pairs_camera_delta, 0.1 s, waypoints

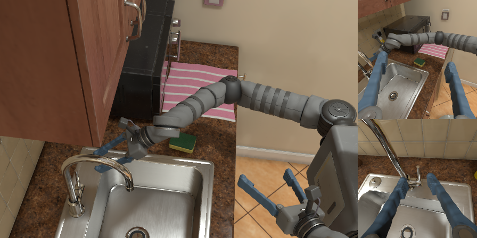R -250 134 1330, -85 44 28, -19 -77 61, 42. L 217 149 1039, -39 -52 76, 90 -5 43, 124. Camera 2249, 6 -62 -78

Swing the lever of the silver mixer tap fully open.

R: position x=-22 y=+10 z=+9 rotation rx=+0.8 ry=+1.8 rz=+1.2 | L: position x=+0 y=+0 z=+0 rotation rx=+0.1 ry=+0.0 rz=+0.1
